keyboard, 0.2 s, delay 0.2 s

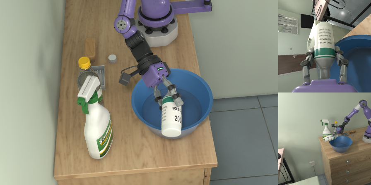R 34 936 729, 44 40 -80, -49 86 16, 49. Camera 1085, -4 77 64, 100 6 0

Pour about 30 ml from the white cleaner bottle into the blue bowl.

> r2 w1 k6 x5
